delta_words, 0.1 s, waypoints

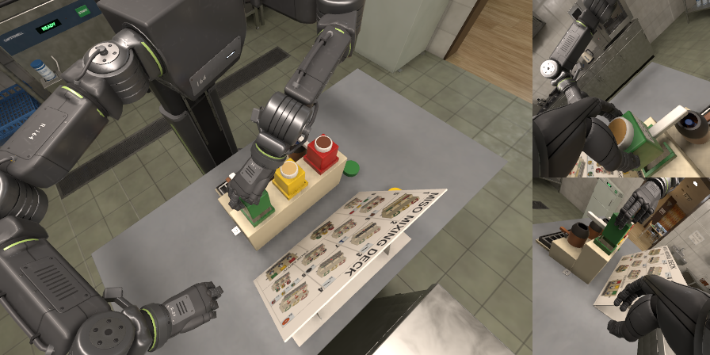R -182 549 22, 0 100 0, 84 0 55, 22, tips 13 22 104, 20 57 105, 6 56 105, -9 34 55, -18 33 50. L -83 496 228, 0 100 -1, 78 0 63, 50, tips 12 -7 105, 20 -69 105, 6 -70 105, -8 -35 48, -18 -34 43. Base. Camera 750, -9 88 47, 99 10 0

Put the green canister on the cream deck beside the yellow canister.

R down 1 tipaway 0 open 1t500500500i500501500m500500500r500500500l499500500 L left 1 down 14 near 1 tipaway 0 close 14t502468494i499516498m500516496r500500501l500500500 B500499501
